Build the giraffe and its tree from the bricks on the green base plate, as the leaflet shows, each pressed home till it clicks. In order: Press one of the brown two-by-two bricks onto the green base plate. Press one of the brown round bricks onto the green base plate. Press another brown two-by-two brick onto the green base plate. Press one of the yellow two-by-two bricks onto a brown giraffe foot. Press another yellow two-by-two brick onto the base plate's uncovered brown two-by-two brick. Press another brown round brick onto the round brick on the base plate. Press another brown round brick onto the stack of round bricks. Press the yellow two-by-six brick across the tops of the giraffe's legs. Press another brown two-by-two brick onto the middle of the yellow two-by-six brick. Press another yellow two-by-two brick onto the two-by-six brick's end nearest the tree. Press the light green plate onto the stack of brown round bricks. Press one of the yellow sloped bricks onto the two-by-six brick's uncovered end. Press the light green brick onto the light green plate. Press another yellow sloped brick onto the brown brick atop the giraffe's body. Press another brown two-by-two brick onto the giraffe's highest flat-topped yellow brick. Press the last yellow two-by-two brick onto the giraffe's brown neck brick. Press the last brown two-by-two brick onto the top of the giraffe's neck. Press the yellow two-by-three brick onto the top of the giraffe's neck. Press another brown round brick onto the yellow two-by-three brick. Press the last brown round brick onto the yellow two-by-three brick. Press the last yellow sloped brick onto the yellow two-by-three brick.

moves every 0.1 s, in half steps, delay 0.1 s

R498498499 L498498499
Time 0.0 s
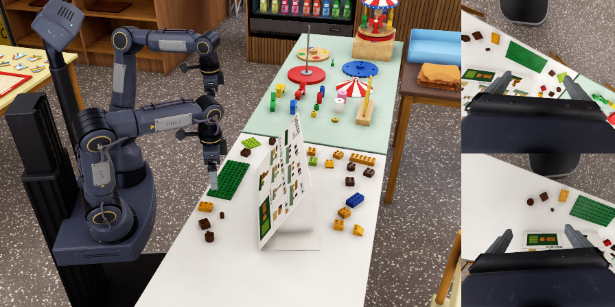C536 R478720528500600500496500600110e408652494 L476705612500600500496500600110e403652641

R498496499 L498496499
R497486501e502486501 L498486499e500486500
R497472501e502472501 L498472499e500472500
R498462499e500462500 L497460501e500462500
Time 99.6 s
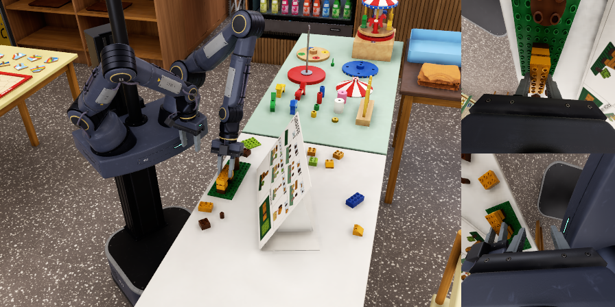C536 R453742601500600500418500557052e415634554 L483765586486591462594500465031e509638629

L497506501
L498510499
L498514499500500500500
hold
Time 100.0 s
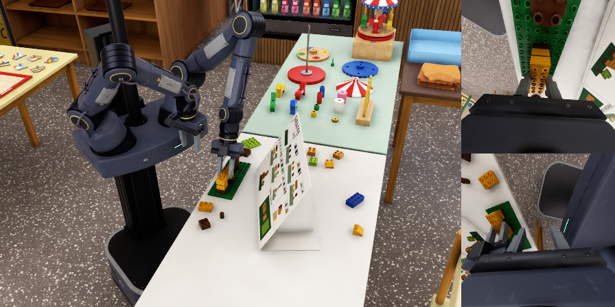C536 R453742601500600500418500557052e415634554 L483766586486591461594500465031e510639628

L498514499
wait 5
L498506499502500501510
L498500499
L498498499
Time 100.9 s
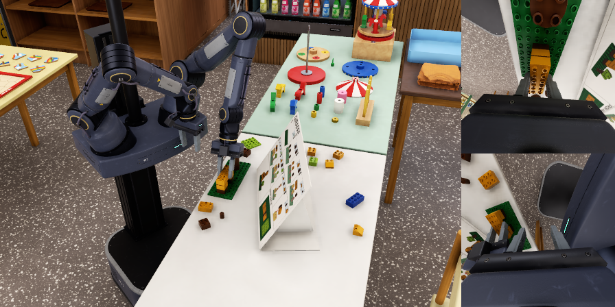C536 R453743601500600500418500557052e415635554 L483766586486591462594500465031e510639629

L497498501
hold
L497494501
L497470497
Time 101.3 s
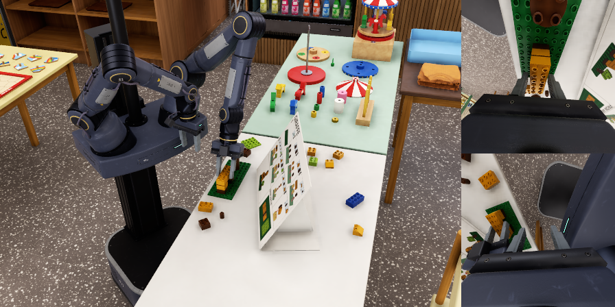C536 R453742601500600500418500557052e415634554 L483766586486591462594500465041e509639629

L494450492
L494462494
hold
hold
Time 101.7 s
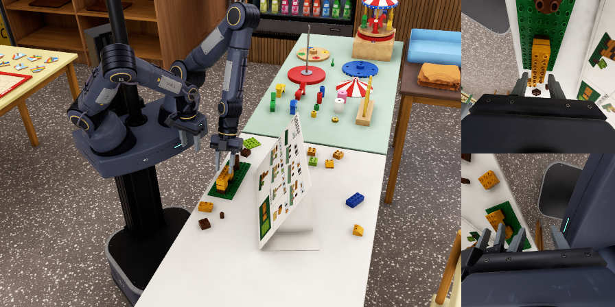C536 R453742601500600500418500557052e415634554 L483759584486591462594500465041e504632633

L500500500500500500472
hold
hold
hold
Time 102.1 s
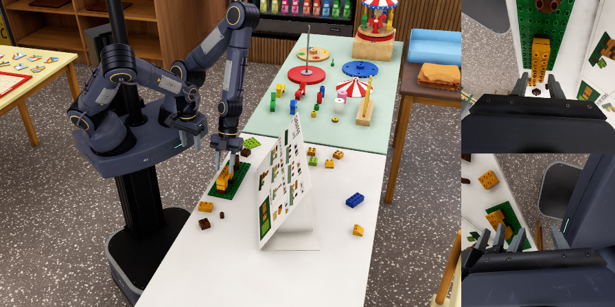C536 R453742601500600500418500557052e415634554 L483759584485591462594500465040e505633633

hold
hold
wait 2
L497500501
L497506501
